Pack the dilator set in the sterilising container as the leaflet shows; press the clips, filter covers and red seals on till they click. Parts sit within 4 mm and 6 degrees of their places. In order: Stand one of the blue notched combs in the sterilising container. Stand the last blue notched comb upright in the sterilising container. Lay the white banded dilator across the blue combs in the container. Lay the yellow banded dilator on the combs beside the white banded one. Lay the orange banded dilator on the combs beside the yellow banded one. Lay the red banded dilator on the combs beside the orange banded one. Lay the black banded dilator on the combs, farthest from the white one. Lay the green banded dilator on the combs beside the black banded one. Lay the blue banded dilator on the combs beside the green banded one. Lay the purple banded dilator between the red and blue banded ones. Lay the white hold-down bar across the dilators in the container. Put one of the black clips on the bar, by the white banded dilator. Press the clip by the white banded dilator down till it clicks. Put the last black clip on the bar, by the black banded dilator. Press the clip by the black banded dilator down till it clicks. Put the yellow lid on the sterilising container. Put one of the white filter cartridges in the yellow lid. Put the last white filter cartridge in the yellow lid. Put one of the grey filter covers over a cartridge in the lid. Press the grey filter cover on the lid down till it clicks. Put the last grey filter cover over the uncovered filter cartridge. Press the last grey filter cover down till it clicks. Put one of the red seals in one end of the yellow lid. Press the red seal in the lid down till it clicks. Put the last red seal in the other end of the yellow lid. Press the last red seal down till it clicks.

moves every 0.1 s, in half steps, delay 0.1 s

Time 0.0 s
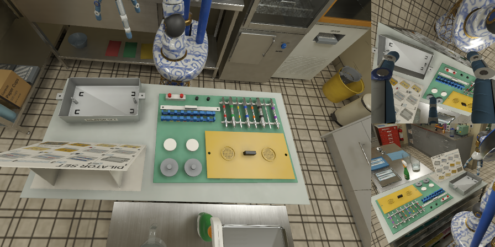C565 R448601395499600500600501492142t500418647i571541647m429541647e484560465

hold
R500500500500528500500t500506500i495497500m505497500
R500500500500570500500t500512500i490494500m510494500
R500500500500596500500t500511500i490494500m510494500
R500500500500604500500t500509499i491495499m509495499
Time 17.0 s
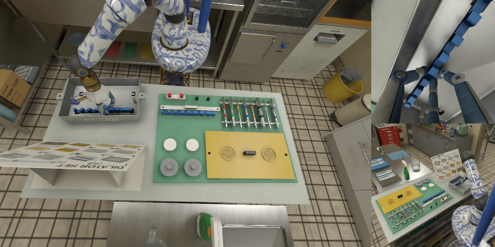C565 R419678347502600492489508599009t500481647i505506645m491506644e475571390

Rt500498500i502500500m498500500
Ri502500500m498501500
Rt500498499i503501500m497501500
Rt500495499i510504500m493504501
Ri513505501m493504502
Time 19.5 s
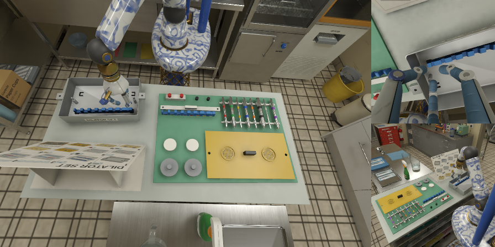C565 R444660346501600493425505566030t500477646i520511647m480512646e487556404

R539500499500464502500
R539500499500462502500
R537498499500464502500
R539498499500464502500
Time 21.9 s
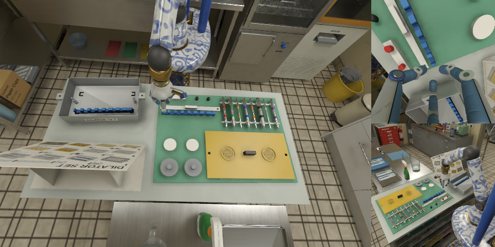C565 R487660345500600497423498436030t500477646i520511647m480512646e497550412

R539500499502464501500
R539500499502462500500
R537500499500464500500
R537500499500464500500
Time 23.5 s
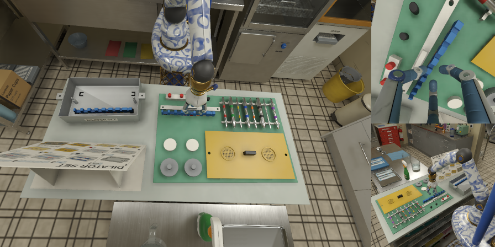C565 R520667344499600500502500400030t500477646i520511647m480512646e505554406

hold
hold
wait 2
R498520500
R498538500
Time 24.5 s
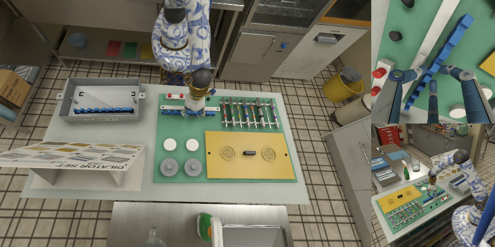C565 R520676343499600499502499400029t500478646i520511647m480512646e506557402

hold
Rt500502501i497499500m501499501
Rt500504501i495498500m503498501
Rt500505500i495497500m504498500
Rt500506500i495497500m505497500
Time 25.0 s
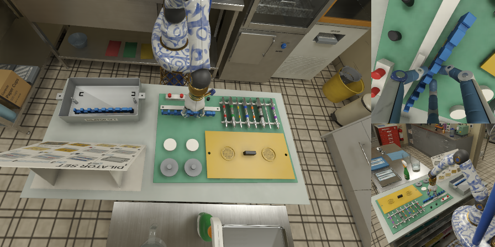C565 R520676343499600499502499400024t500481647i517510647m481511647e506558402

Rt500501500i495497500m505497500
Ri495496499m505497499
Rt500500499i494496499m501499499
Ri494496499
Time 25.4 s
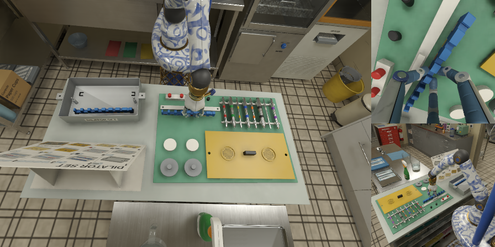C565 R520676343499600499502499400018t500481648i513508647m486508647e506558402

Ri494496499
Ri494496499
Ri494495499
Rt500504498i496496497m502499499
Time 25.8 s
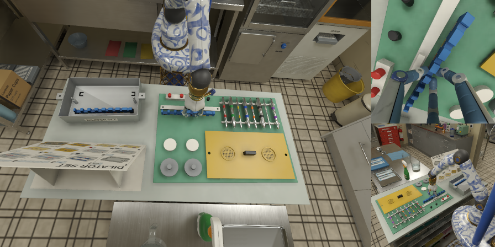C565 R520676343499600499502499400016t500480647i509507648m486508646e506558402

Rt500510496i490493493m509495496
Rt500514493i485489488m514492492
Rt500515493i484488488m514492492
Rt500515493i489489491m510493494
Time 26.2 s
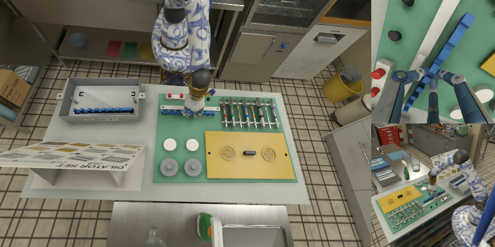C565 R520676343499600499502499400008t500482646i503506645m491506644e506558402

Ri488489491m510493494
Rt500514494
hold
R500496500
R500478500
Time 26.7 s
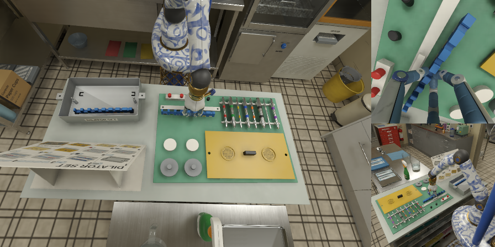C565 R520676343499600499502499400007t500482646i503506645m491506644e506558402

R496454501t500510495i491491493m508495495
R480434503t500509496i490492493m509496495
R460420504502500500500i489491492m510495495
R434434508504498501500t500510495i488491491m511494494
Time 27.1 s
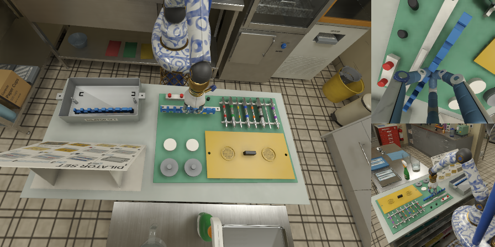C565 R518667343499600499502499400003t500486645i503504645m491504644e504554407

R412454509
R399474508504498501500
R393486510
R393494510504498499500
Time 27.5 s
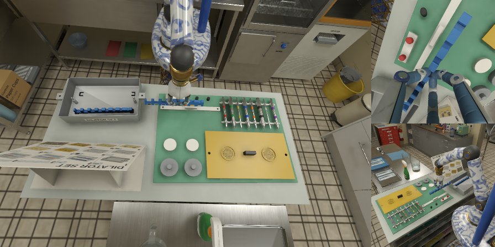C565 R499656345499600501504501400003t500486645i503504645m492504644e497549413

R394498512504498501500
R394500512
R394500514502498501500
R395500516504498501500
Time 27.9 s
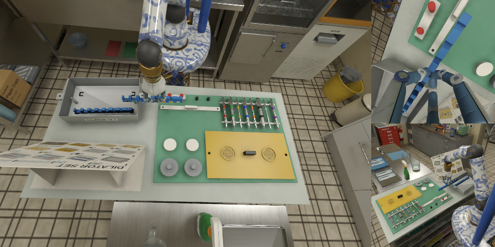C565 R475655348499600504505504400003t500486645i503504645m492504644e489549414

R395500518504498501500
R394500522502498501500
R396500528502498501500
R399500535502498501500
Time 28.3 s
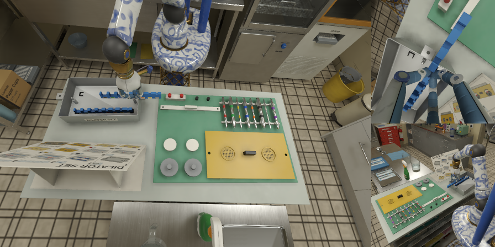C565 R451655352499600507507507400003t500486645i503504645m492504644e481551412

R401500541502498501500
R407510548504498501500
R415524548
R433548539502500501500
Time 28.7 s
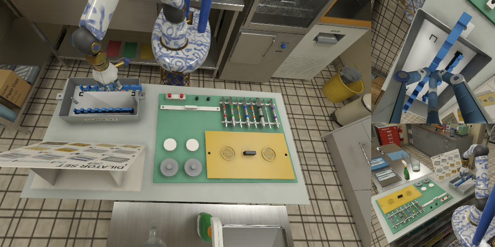C565 R429656362499600509508509401003t500486645i503504645m492504644e472553413

R456568529502500501500
R479564514
R493546504
R500524500
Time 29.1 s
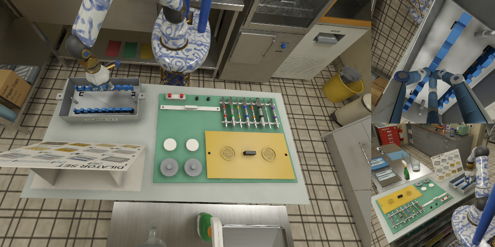C565 R419669368499599511509511401003t500486645i503504645m492504644e465558409

hold
hold
hold
hold
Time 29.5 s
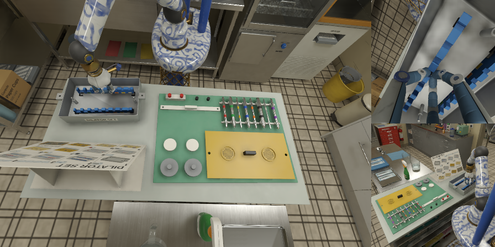C565 R419672368498599511509511401003t500486645i503504645m492504644e464560408

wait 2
R500502500502500501500
R500506498508500500500
R501508494512500499500
R500510492515502501500
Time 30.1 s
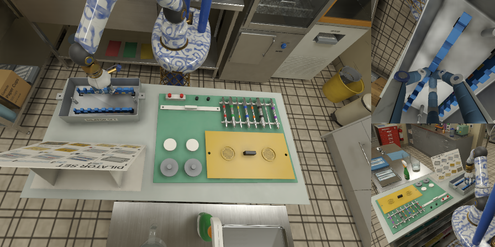C565 R418673368498599515509515401003t500486645i503504645m492504644e464561407

R501508496
R500508500
R499510502
R500510500
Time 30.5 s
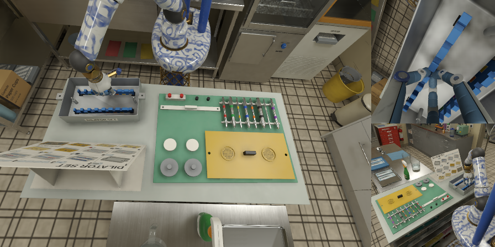C565 R418675367498598520508520402003t500486645i503504645m492504644e463564403

R502508500
R500506500
R500498500
Ri488491491
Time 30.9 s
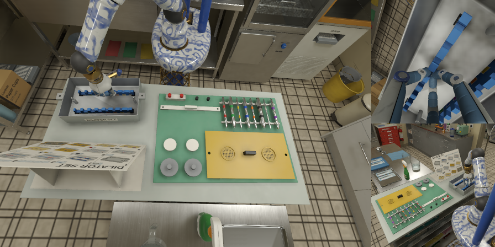C565 R418676367498598520508520402003t500486645i503504645m492504644e463565402

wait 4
R500500500i489491492m510495494
Rt500504497i498496496m503499497
Rt500496500i510503500m494504501
Rt500493501i516507502m490507503
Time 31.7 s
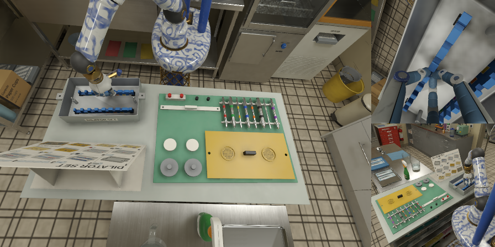C565 R418676367498598520508520402004t500486645i503504644m491504643e463565402

Rt500492502
Rt500493502
hold
Rt500496501
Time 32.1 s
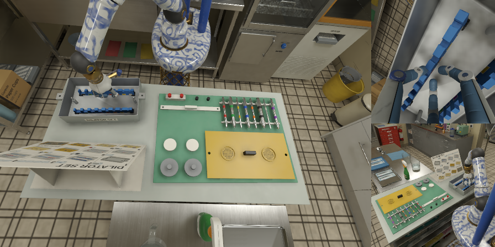C565 R418676367498598520508520402026t500478647i518511647m482511647e463565402

hold
Rt500498500
Rt500499500
hold
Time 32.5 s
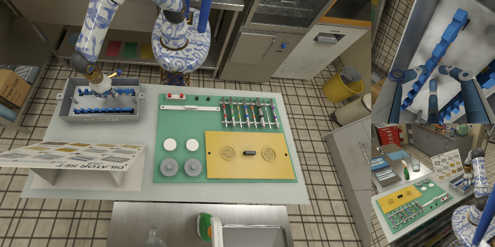C565 R418676367498598520508520402028t500476647i519511647m482511647e463565402

Rt500500501
R500490502t500501500
R500470502
R506448501
R524430498500502500500
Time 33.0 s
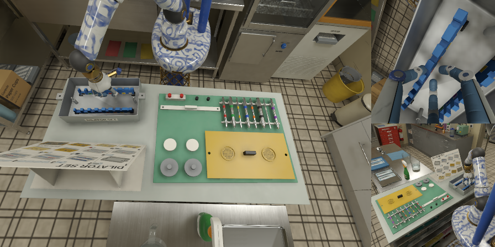C565 R419674367498598520508520402028t500477647i519511647m482511647e464563403

R549430498500506500500t500505500i497498500m503498500
R576448498500512502500t500504498i496497498m504497498
R595468499499520504500t500501500i499499500m501499500
R605482499497526505500t500502499i498499499m502499499
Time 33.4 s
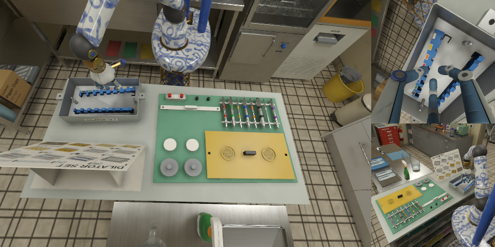C565 R429660367498598519503519402022t500481646i517510646m484510646e472555410

R607490498497528505500t500506498i493496497m507496497
R606496497497530505500t500502501i499500501m500500501
R606500497497530505500t500502500i496498499m504498499
R605500499497530505500t500498502i503502502m497502502
